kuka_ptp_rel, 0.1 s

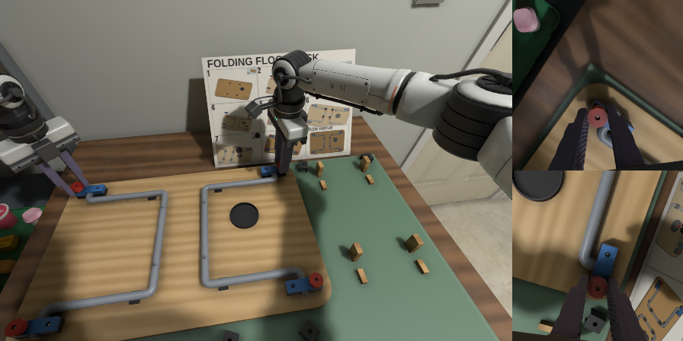R joints 84 18 -94 57 -91 82 120, 589 -145 61, -1 0 -100, 99 16 -1, 26. L joints 85 41 -96 54 -88 81 -122, 587 379 61, -1 0 -100, 70 -71 -1, 26. Torso joints 370. Base. Camera 148 -11 538, 66 -10 -74, -14 -99 0

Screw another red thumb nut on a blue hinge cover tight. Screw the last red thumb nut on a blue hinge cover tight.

R: PTP_REL {A1 -0.08, A2 0.14, A3 0.16, A4 0.17, A5 -0.10, A6 -0.06, A7 11.39}
R: GRIP(17.8)
L: PTP_REL {A1 -0.10, A2 0.04, A3 0.23, A4 0.14, A5 -0.28, A6 0.07, A7 -11.20}
L: GRIP(17.8)
